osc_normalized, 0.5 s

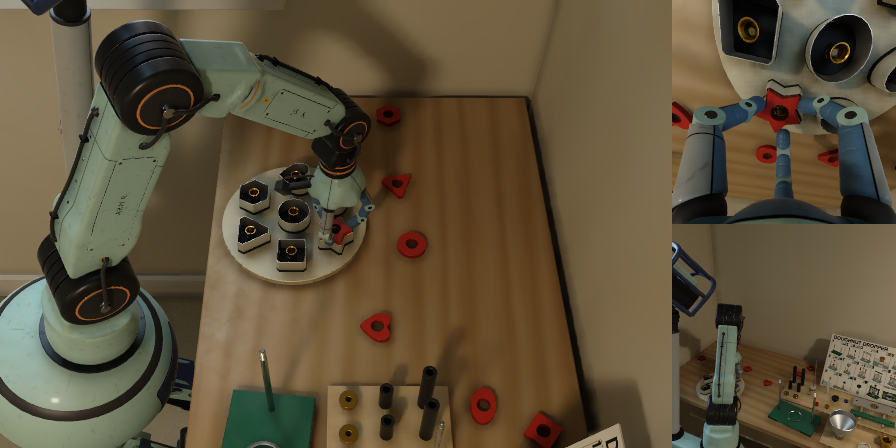R 325 188 856, -2 -2 -100, 32 95 -3, 43, tips 0 -33 147, 25 13 146, -25 13 145. Base. Camera 333 -651 1987, -1 60 -80, 100 1 0

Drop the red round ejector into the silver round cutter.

[0.442, -0.011, 0.150, 0.016, -0.024, 0.000, 0.08, 0.000, -0.040, 0.000, 0.046, 0.036, 0.006, -0.046, 0.036, 0.006, 0.000, 0.000, 0.000]
